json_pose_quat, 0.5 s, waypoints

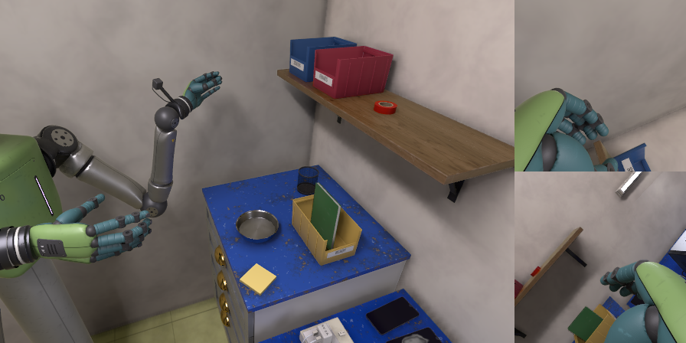R 466 -115 435, 36 93 -11, 93 -36 1, 96, tips 15 -12 123, 21 106 124, 4 106 125, -13 107 122, -28 104 102. L 499 489 503, 86 37 36, 39 -92 0, 29, tips 16 -28 123, 21 -70 125, 4 -75 125, -12 -75 122, -27 -77 109. Camera 773 -518 800, -11 83 -54, 99 14 1
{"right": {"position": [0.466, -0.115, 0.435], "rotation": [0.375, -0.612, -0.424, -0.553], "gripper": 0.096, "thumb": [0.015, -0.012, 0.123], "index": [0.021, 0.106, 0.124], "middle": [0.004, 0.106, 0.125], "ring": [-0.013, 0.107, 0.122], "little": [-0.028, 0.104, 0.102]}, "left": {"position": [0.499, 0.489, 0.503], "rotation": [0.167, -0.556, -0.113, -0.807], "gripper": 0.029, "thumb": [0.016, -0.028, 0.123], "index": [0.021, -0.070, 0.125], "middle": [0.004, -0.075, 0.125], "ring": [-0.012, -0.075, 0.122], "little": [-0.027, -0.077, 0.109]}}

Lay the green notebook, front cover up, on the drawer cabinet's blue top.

{"left": {"position": [0.592, 0.413, 0.360], "rotation": [0.183, -0.493, 0.131, -0.841], "gripper": 0.039, "thumb": [0.015, -0.019, 0.124], "index": [0.021, -0.074, 0.125], "middle": [0.004, -0.074, 0.125]}}
